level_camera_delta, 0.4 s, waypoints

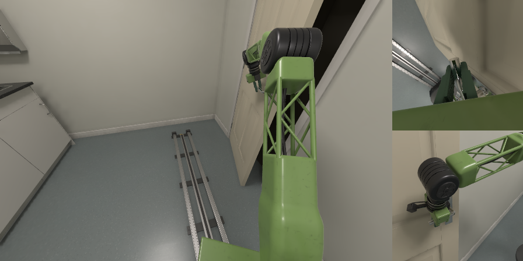R 440 343 895, 42 90 -10, 91 -42 -4, 15. Base. Camera 1336, 0 61 79, 100 0 0

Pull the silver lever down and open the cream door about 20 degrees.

R476498505504500500485 B500500500
